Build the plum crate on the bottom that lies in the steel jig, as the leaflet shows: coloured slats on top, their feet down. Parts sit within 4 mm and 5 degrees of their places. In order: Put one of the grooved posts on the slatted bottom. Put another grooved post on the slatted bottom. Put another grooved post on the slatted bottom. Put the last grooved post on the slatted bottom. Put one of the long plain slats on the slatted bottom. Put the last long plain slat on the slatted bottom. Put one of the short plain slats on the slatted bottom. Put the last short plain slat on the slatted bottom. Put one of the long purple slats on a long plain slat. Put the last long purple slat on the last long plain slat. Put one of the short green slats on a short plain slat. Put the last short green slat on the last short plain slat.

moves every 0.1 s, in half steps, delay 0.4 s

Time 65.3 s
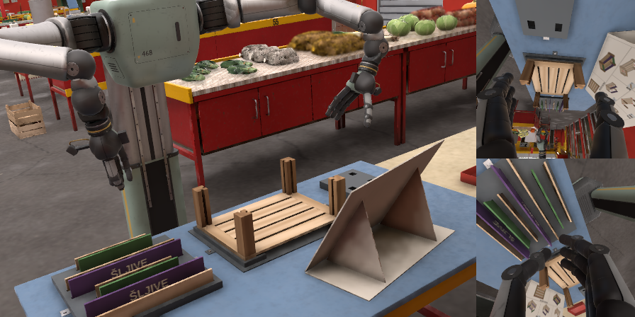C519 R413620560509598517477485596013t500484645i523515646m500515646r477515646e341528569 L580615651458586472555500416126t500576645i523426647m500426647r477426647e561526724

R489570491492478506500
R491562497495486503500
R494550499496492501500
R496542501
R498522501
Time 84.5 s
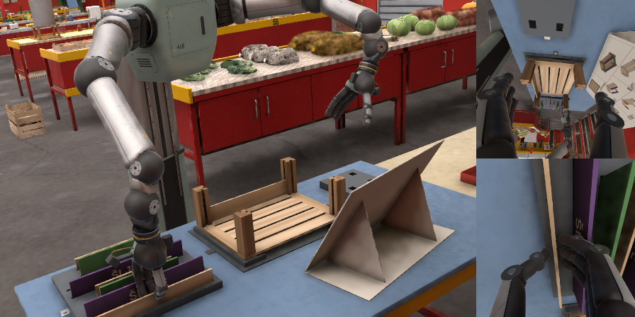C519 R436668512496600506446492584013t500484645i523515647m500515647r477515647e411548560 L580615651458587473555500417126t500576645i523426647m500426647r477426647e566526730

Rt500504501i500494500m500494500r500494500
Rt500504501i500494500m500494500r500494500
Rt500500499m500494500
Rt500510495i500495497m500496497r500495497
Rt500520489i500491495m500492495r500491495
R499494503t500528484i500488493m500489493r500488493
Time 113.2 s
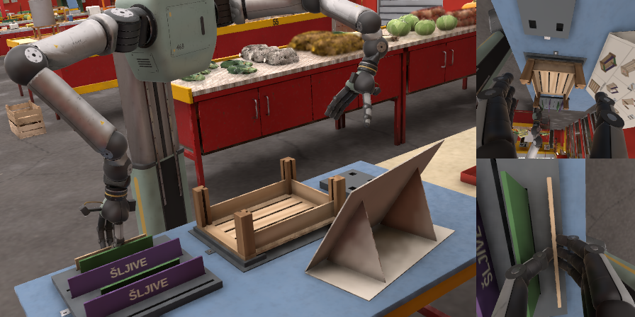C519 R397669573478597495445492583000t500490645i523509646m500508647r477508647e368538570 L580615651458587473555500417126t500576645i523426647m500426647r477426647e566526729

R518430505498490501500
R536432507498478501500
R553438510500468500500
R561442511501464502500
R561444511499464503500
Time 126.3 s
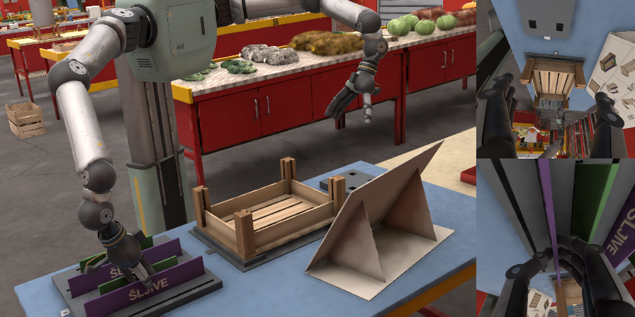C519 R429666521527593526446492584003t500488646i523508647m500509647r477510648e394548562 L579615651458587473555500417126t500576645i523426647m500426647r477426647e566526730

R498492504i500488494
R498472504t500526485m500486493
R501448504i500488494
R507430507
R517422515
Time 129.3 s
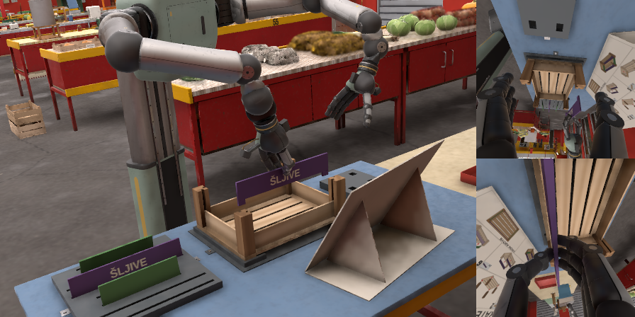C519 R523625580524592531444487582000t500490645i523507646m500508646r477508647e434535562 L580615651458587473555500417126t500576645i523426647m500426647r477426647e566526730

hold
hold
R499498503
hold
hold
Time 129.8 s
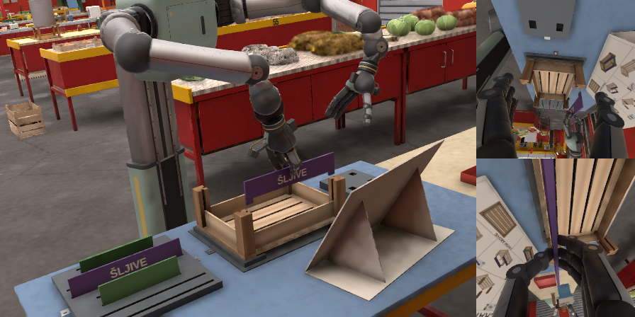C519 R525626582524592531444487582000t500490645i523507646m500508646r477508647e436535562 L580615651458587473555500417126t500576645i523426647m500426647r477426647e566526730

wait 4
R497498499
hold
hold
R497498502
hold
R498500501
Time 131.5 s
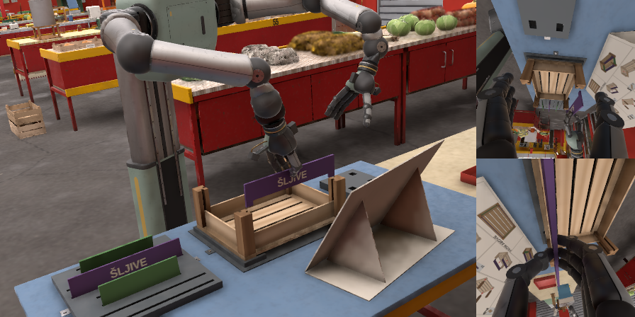C519 R525629581523592533444485582000t500490645i523507646m500508646r477508647e438537563 L580615651458587473555500417126t500576645i523426647m500426647r477426647e566526730

R498516501
R498510501t500525486m500485493r500484492
hold
hold
R497498502
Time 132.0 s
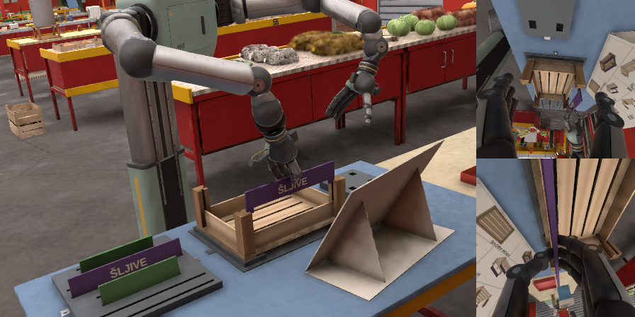C519 R525634581523592533444484582000t500490645i523507646m500508646r477508647e438540563 L580615651458587473555500417126t500576645i523426647m500426647r477426647e566526730

R497502502
R498518501
R498536501498500501500
R498546501e524518510
R498548501
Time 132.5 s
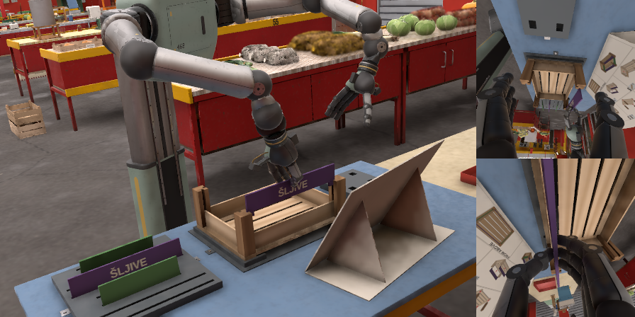C519 R525635581523592533444484582000t500490645i523507646m500508646r477508647e438540563 L580615651458587473555500417126t500576645i523426647m500426647r477426647e566526730

R498534501500502500500
R497522502
R497510502
hold
hold
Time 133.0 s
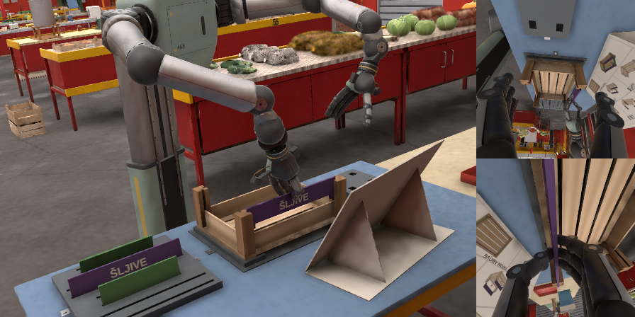C519 R525647581522592533445484582000t500490645i523507646m500508646r477508647e442545565 L580615651458587473555500417126t500576645i523426647m500426647r477426647e566526730

hold
Rt500519490i500490495m500489495r500488495
Rt500507497i500497498m500496498r500496498
Rt500499500i500501500m500501500r500501500
hold
Rt500499500
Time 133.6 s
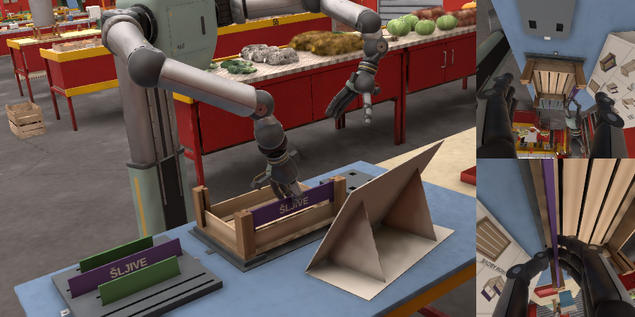C519 R525648581523592533445484582002t500489645i523509646m500509647r477510647e442546565 L580615651458587473555500417126t500576645i523426647m500426647r477426647e566526730

Rt500499500i500501500m500501500r500501500
Rt500497500i500503500m500503500r500503500
Rt500495500i500506500m500506500r500505500
Ri500505500m500504500
Rt500498500r500502500
R498494501
R497472499
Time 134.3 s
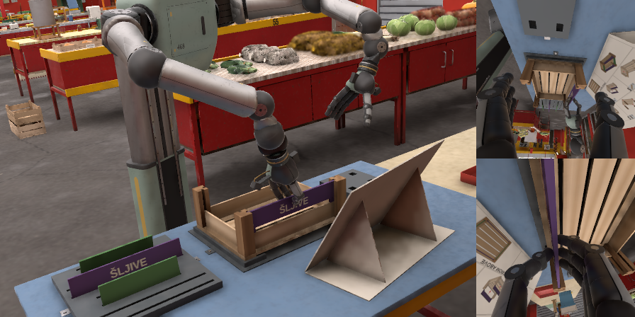C519 R525648581522592533445484582007t500487645i523511647m500511647r477512647e442546565 L580615651458587473555500417126t500576645i523426647m500426647r477426647e566526730

R490450500
R460448491
R426458481501500497500
R404470474501500494500
R395480470
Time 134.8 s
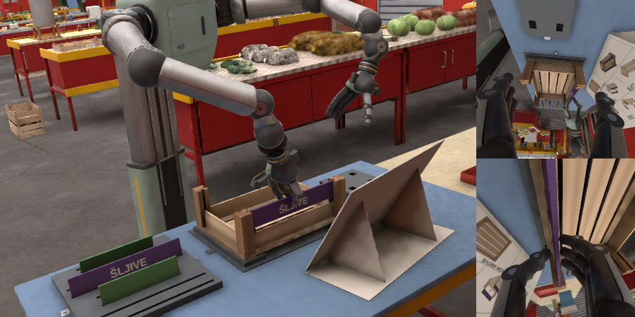C519 R525644581523592532445485582013t500484645i523515647m500515647r477515647e440543564 L580615651458587473555500417126t500576645i523426647m500426647r477426647e566526730

R394488469502500496500
R395496470502500496500
R394502473501500497500
R396506472499500496500e411490508
R395510470501502494500e414486513
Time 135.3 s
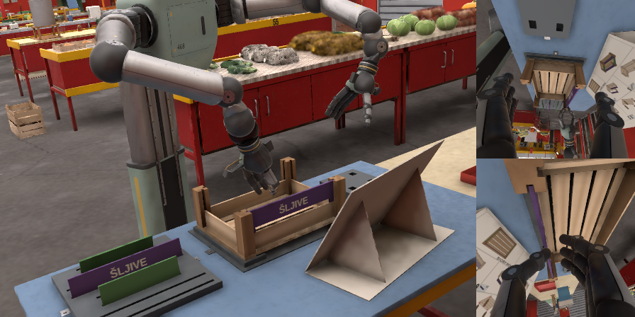C519 R500635573526591532445486582013t500484645i523515647m500515647r477515647e413538559 L579615651458587473555500417126t500576645i523426647m500426647r477426647e566526730

R395514470e422496517
R398518471502500496500e428498523
R396522472502500496500
R398522471499500496500
R399524473499500496500
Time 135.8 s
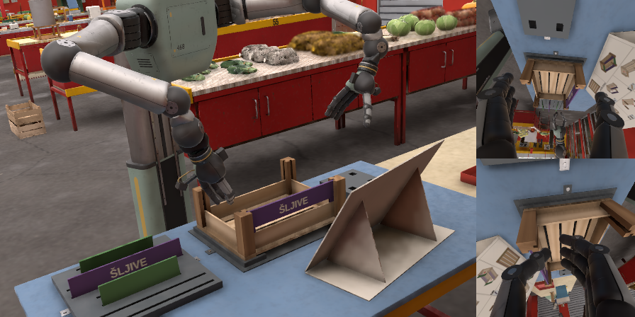C519 R474637565530590532445488583013t500484645i523515647m500515647r477515647e387536562 L580615651458587473555500417126t500576645i523426647m500426647r477426647e566526730

R399524473499502496500
R399524473499502496500
R396526472501500497500
R399524473501500497500
R403524472499502496500
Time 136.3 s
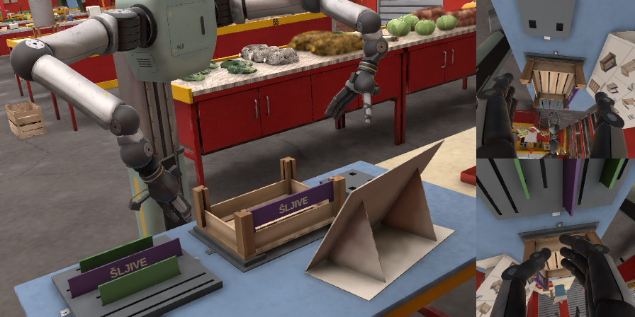C519 R446644557533588533445490583013t500484645i523515647m500515647r477515647e369535569 L579615651458587473555500417126t500576645i523426647m500426647r477426647e566526730

R410522475499502496500
R434522485501500497500
R463520492
R483512497
R496504501
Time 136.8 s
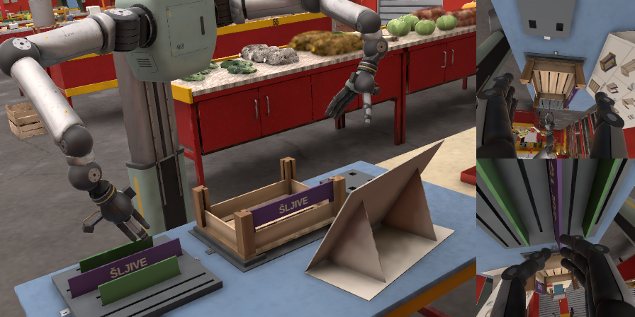C519 R418651549537587533445492583013t500484645i523515647m500515647r477515647e362534573 L579615651458587473555500417126t500576645i523426647m500426647r477426647e566526730

hold
hold
hold
hold
hold
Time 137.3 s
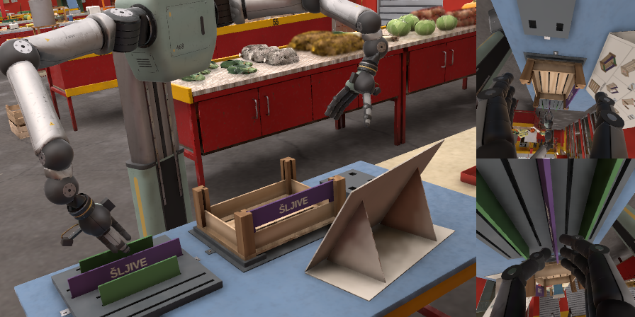C519 R411655547538586533445492583013t500484645i523515647m500515647r477515647e363535573 L580615651458587473555500417126t500576645i523426647m500426647r477426647e566526730

R502496503
hold
hold
hold
R501518504
R501538509501502497500
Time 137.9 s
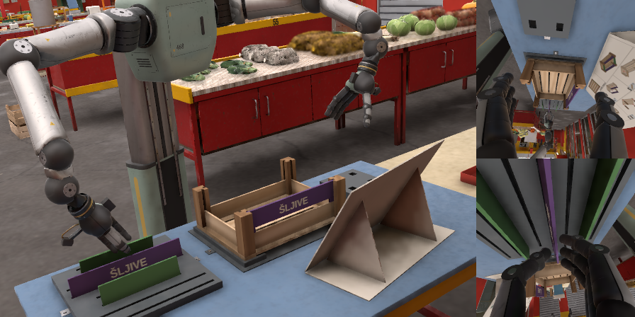C519 R411655547538587533445492583013t500484645i523515647m500515647r477515647e363534573 L580615651458587473555500417126t500576645i523426647m500426647r477426647e566526730

R500544507
R501538504
R501530504
R499524506
R499514503
hold
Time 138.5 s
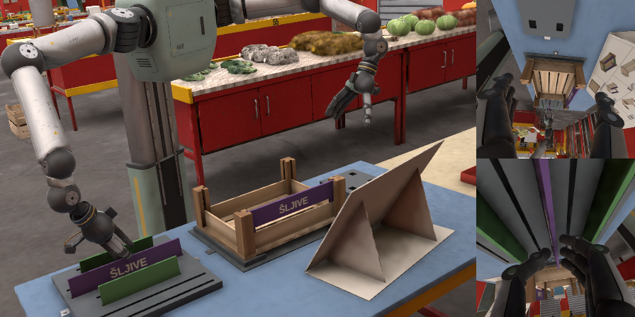C519 R412662547539586533446492584013t500484645i523515647m500515647r477515647e367538570 L580615651458587473555500417126t500576645i523426647m500426647r477426647e566526730

R499498503
Rt500502500i500498500m500498500r500497500
Rt500506500i500495500m500494500r500494500
Ri500495500
Rt500506500i500495500m500494500r500494500
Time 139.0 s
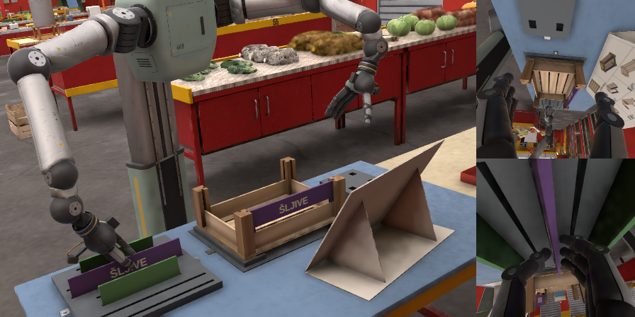C519 R412667548539586533446492584013t500484645i523515647m500515647r477515647e369540569 L579615651458587473555500417126t500576645i523426647m500426647r477426647e566526730

Rt500501500i500495500m500494500r500499500
Rt500500499i500495500r500499499
Rt500507497i500498499m500497498r500494498
Rt500518492i500494497m500492496r500489496
Rt500526486i500490494m500488493r500485494
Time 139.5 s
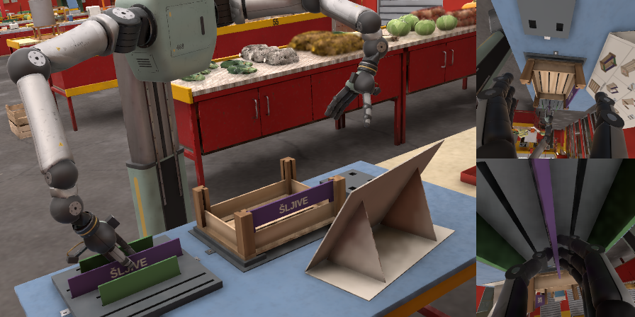C519 R412667548539586533446492584003t500487646i523509647m500508648r477511648e369540569 L580615651458587473555500417126t500576645i523426647m500426647r477426647e566526730

Rt500528484i500489494m500486493r500484493
R498494504
R498474504m500486493
R501450504
R509436513
R520436525
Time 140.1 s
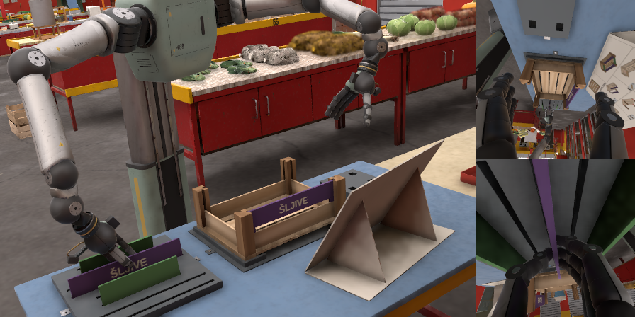C519 R412667548539586533446493584000t500489645i523505645m500507647r477509647e369540569 L580615651458587473555500417126t500576645i523426647m500426647r477426647e566526730

R541450545501500502500
R560464563
R571472572503498501500
R571474575503498501500
R568474574
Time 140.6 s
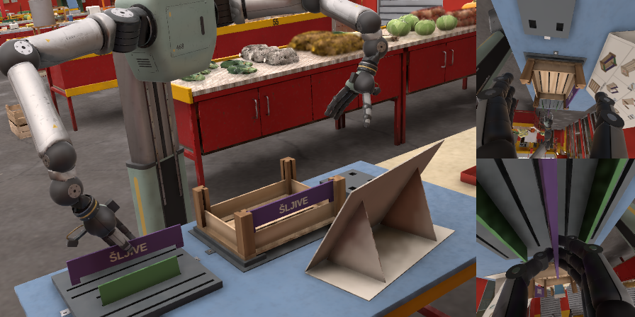C519 R416653553539586533446492584000t500490645i523506646m500507647r477508647e360533574 L579615651458587473555500417126t500576645i523426647m500426647r477426647e566526730

R567472573501500502500
R568472574
R571472575503498501500
R571474575
R570474573
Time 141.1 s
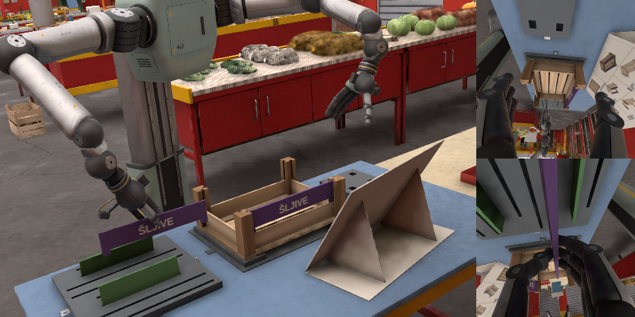C519 R434647570538586534446491583000t500490645i523506646m500507647r477508647e359532575 L580615651458587473555500417126t500576645i523426647m500426647r477426647e566526729

R567474573503500501500
R570472573e550512470
R567474573e561510468
R569472572e571508468
R567474573501498502500
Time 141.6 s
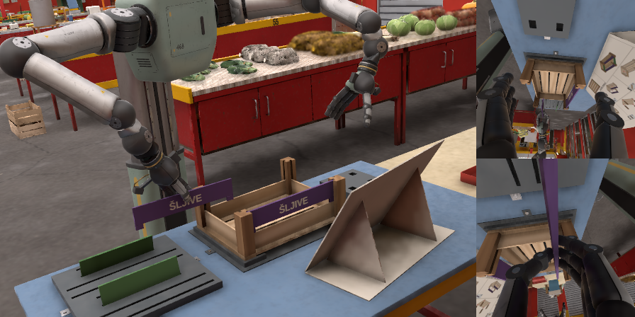C519 R455639592536586536445488583000t500490645i523506646m500507647r477508647e367535570 L580615651458587473555500417126t500576645i523426647m500426647r477426647e566526729

R568474574
R570474573
R568472574503500501500
R565474570
R560478563
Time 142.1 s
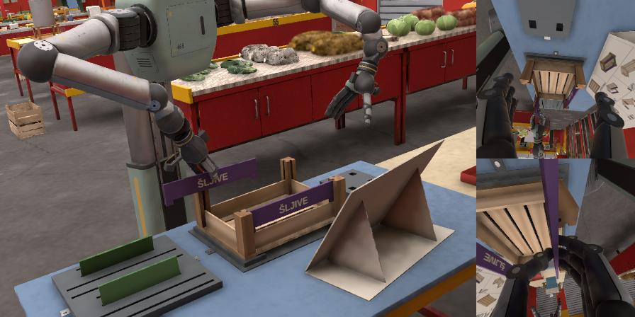C519 R473633609535586537445487582000t500490645i523506646m500507647r477508647e385537562 L580615651458587473555500417126t500576645i523426647m500426647r477426647e566526730

R543488548e577500496
R527498532e555498499
R512500514500500500500e528506502
R501500504e510502500
Re503500501
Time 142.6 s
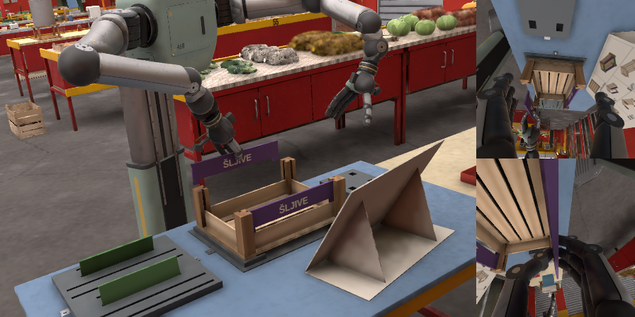C519 R491627628535585539445485582000t500490645i523506646m500507647r477508647e409540559 L580615651458587473555500417126t500576645i523426647m500426647r477426647e566526730

hold
hold
hold
Rt500526485i500487494m500485492
hold
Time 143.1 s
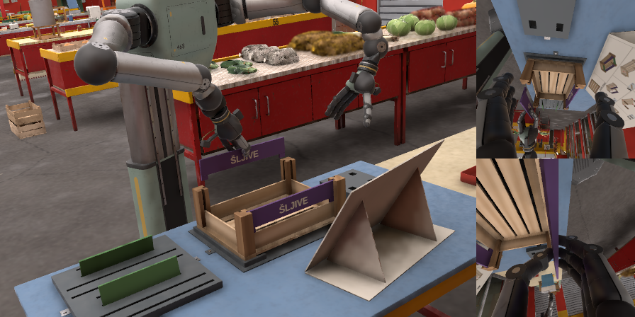C519 R493627630535585539445485582000t500490645i523506646m500507647r477508647e413540559 L580615651458587473555500417126t500576645i523426647m500426647r477426647e566526730

R496500501
hold
hold
hold
hold
hold
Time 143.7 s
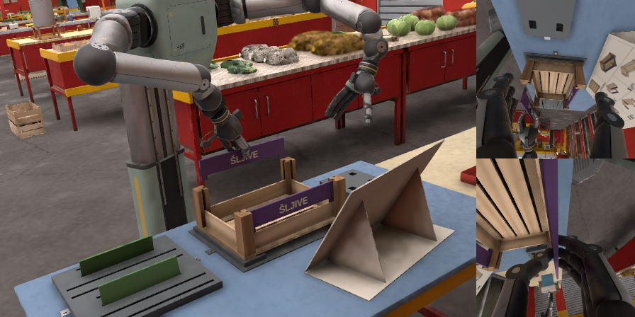C519 R493628630535585539445485582000t500490645i523506646m500507646r477508647e412540559 L580615651458587473555500417126t500576645i523426647m500426647r477426647e566526730

hold
R501506502501498497500
R501512502499496496500
R500516500499498496500
R498516501
R497516502
R499514503
R498518501
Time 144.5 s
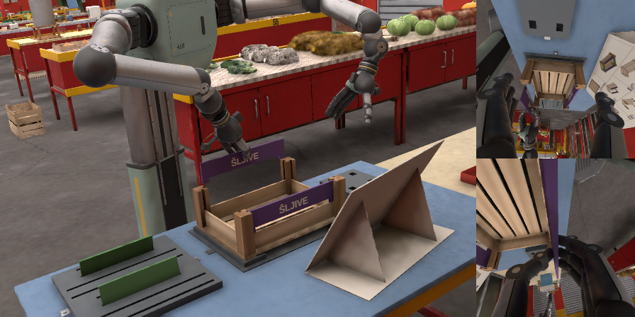C519 R494630630536585539443487581000t500490645i523506646m500507646r477508647e412542559 L580615651458587473555500417126t500576645i523426647m500426647r477426647e566526730

R498518501
R498510501
R498502501
hold
hold
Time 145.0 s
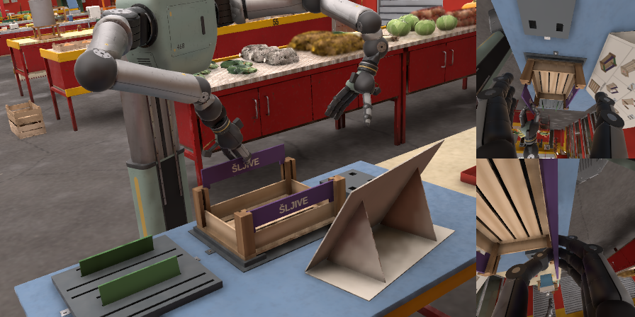C519 R493635630536585539443487581000t500490645i523506646m500507646r477508647e412544559 L580615651458587473555500417126t500576645i523426647m500426647r477426647e566526730

R498518501
R498540501
R498550501
R498546501
R498536501
R498524501
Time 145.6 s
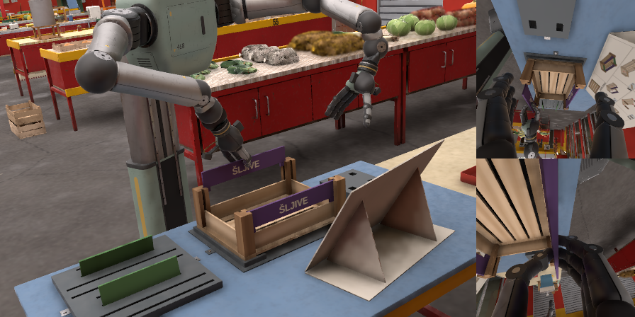C519 R493639630536585539443487581000t500490645i523506646m500507646r477508647e413547560 L580615652458587473555500417126t500576645i523426647m500426647r477426647e566526730

R498512501
hold
hold
Rt500513494i500493497m500492497r500493497
Rt500499500i500499500m500499500r500499500
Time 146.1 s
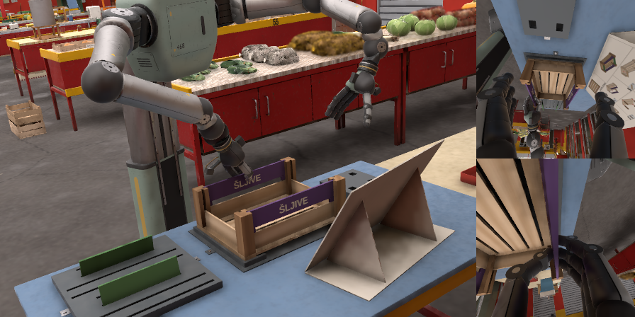C519 R493649630536584539443487581000t500490645i523506646m500507646r477508647e414552561 L580615651458587473555500417126t500576645i523426647m500426647r477426647e566526730

Ri500501500m500501500r500501500
hold
Rt500500499i500501500m500501500r500501500
Rt500499500i500501500r500501500
Rt500496500i500505500m500505500r500505500
Rt500495500i500505500m500507499r500505499
Ri500505500m500505499
Rt500499500m500502500
R498486501
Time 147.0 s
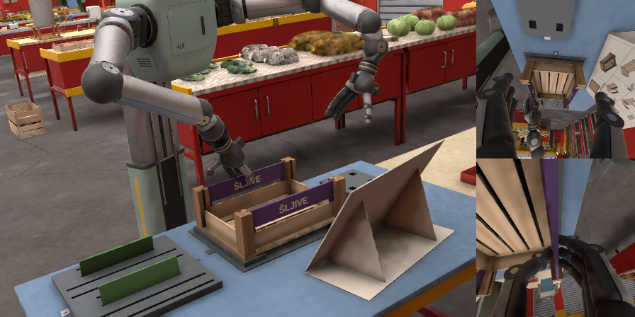C519 R493649630536585539443487581006t500486645i523510646m500510647r477511647e414552561 L580615651458587473555500417126t500576645i523426647m500426647r477426647e566526730

R498462501e501476494
R488444494498500504500
R470442482496498508500
R450456466490498514500
R428476452485498520500
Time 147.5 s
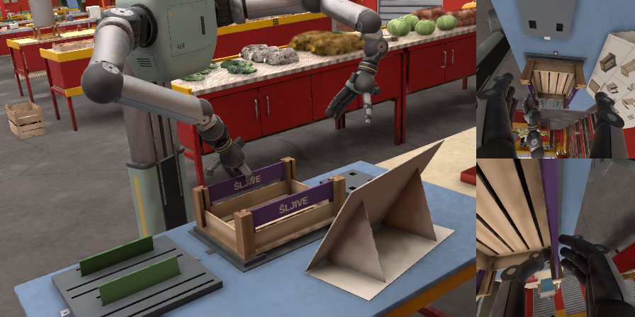C519 R493647630536585539443487581014t500483645i523514646m500515647r477515646e414550561 L580615651458587473555500417126t500576645i523426647m500426647r477426647e566526730

R417492443483498521500
R412498439483498524500
R413502441481498525500e474472498
R415506440481498525500
R415508440481498525500
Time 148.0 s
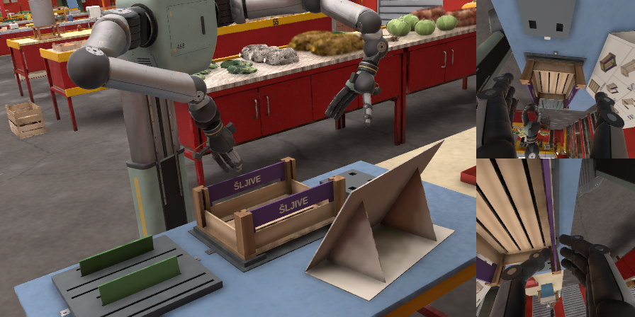C519 R481636621526591532444487582013t500483645i523514646m500515647r477515646e404540559 L580615652458586473555500417126t500576645i523426647m500426647r477426647e566526730

R413512441483498524500r500499500
R416514441483498524500
R415518440481496525500
R416522441481496525500
R414524442481498525500
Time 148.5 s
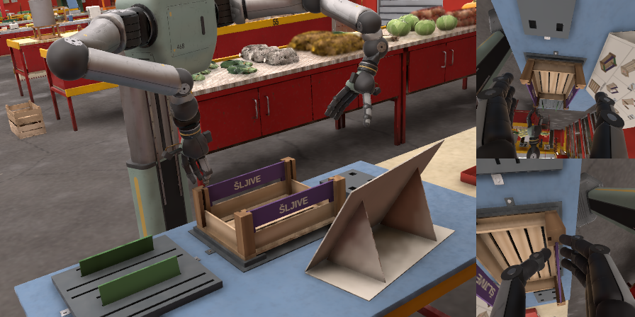C519 R457637604504599517445489583013t500483645i523514646m500515647r477515646e395535560 L580615651458587473555500417126t500576645i523426647m500426647r477426647e566526730

R416524441483498524500e497502502
R417526443483498524500e497502499
R416526441480498524500e498508501
R415526444481498522500e499510503
R418524445483498524500
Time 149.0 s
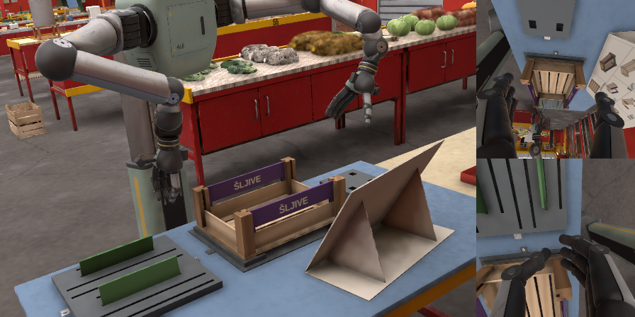C519 R432644585480598499445490583013t500483645i523514646m500515647r477514646e389536561 L580615651458587473555500417126t500576645i523426647m500426647r477426647e566526730

R422522447483498521500
R436522457485498517500
R460522474491498511500
R479518488495498506500
R492508496497500502500
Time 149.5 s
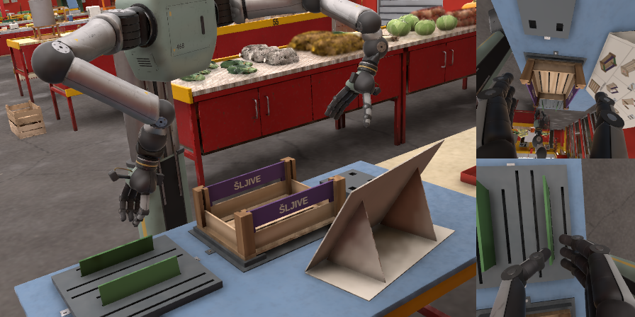C519 R411650570461591485446491583013t500483645i523514646m500515647r477514646e387538562 L579615651458587473555500417126t500576645i523426647m500426647r477426647e566526730

hold
R499498503
hold
hold
R502518499
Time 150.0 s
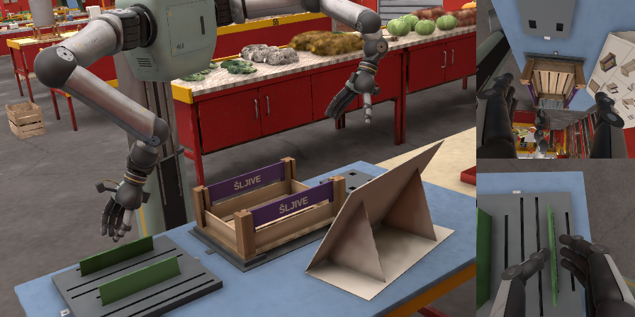C519 R403655565455587479446492584013t500483645i523515646m500515647r477514646e389540562 L580615651458587473555500417126t500576645i523426647m500426647r477426647e566526730

R503538498498500501500
R503542498
R503534501
R499528503
R497524502
R498514501
